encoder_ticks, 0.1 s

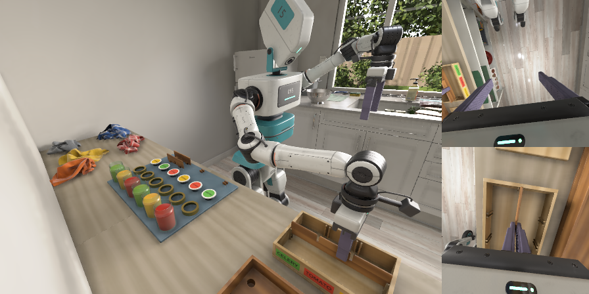R joints 67 43 -49 54 -118 99 2, 570 -451 927, 0 0 -100, 0 -100 0, 4. L joints 125 9 -104 71 -55 95 -121, 471 22 1181, 0 0 -100, 0 100 0, 128. Torso joints 403. Base. Camera 631 -908 1419, -68 61 -42, 69 72 -7
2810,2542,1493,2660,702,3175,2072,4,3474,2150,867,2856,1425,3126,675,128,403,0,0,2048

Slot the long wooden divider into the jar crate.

2804,2540,1492,2656,701,3167,2070,0,3475,2150,867,2856,1425,3126,676,128,403,0,0,2048
